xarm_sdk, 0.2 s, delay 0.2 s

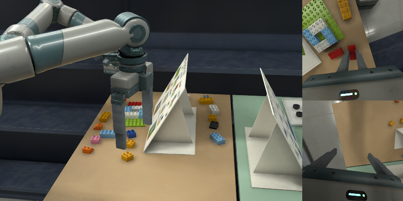R 713 -4 1131, 0 0 -100, 0 100 0, 128. L 241 707 863, 0 0 -100, -100 -6 0, 25. Base. Camera 1147 -775 1604, -41 82 -40, 90 44 -2
right.set_servo_cartesian([713.4, -3.9, 1130.6, -179.8, -0.2, 180.0])
right.set_gripper_position(850)
left.set_servo_cartesian([240.7, 706.9, 863.5, 180.0, 0.0, -86.5])
left.set_gripper_position(164)
base.move(0.0, 0.0, 0.0)

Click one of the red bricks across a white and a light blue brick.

right.set_servo_cartesian([713.1, -5.3, 1131.0, -179.9, -0.1, 180.0])
left.set_servo_cartesian([306.3, 638.0, 901.0, 180.1, 0.1, -72.3])
left.set_gripper_position(0)
base.move(0.0, -0.1, 0.0)
